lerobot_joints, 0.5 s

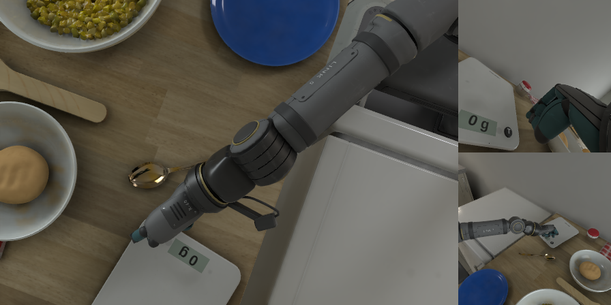R joints -47 40 18 56 -35 21 27, 442 573 74, 29 38 -88, 54 69 48, 0, tips 18 37 67, 15 40 104, 5 37 62. Torso joints 385. Camera 357 482 832, 3 -7 -100, -94 -35 -1
{"j1.pos": -46.7, "j2.pos": 40.4, "j3.pos": 17.7, "j4.pos": 56.3, "j5.pos": -35.3, "j6.pos": 21.2, "j7.pos": 26.6, "grip.pos": 0, "thumb_x.pos": 17.6, "thumb_y.pos": 37.2, "thumb_z.pos": 67.5, "index_x.pos": 14.5, "index_y.pos": 39.5, "index_z.pos": 104.4, "middle_x.pos": 5.1, "middle_y.pos": 36.8, "middle_z.pos": 62.4, "t1.pos": 384.8}

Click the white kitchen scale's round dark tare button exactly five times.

{"j1.pos": -50.8, "j2.pos": 40.5, "j3.pos": 9.6, "j4.pos": 63.7, "j5.pos": -38.3, "j6.pos": 13.0, "j7.pos": 34.6, "grip.pos": 0, "thumb_x.pos": 18.4, "thumb_y.pos": 37.3, "thumb_z.pos": 67.4, "index_x.pos": 14.1, "index_y.pos": 40.5, "index_z.pos": 104.6, "middle_x.pos": 5.2, "middle_y.pos": 36.7, "middle_z.pos": 62.4, "t1.pos": 384.8}
